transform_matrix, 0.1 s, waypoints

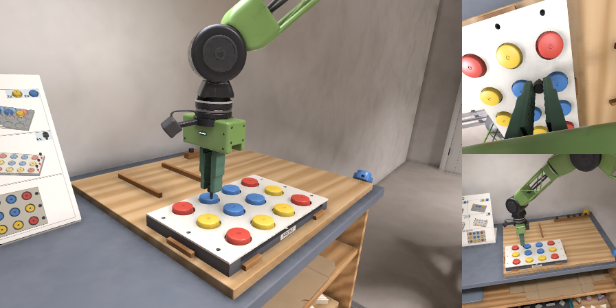R 1065 203 76, 0 0 -100, 74 -67 0, 15. Base. Camera 1042 732 301, -2 -96 -28, -100 1 5
matrix: 0.667 0.745 0.000 1.065 0.745 -0.667 0.002 0.203 0.001 -0.002 -1.000 0.076; gripper: 0.015
base: 0.000 0.000 0.000

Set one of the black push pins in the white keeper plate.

matrix: 0.671 0.742 0.004 1.054 0.742 -0.671 0.000 0.281 0.003 0.003 -1.000 0.075; gripper: 0.007
base: 0.000 0.000 0.001
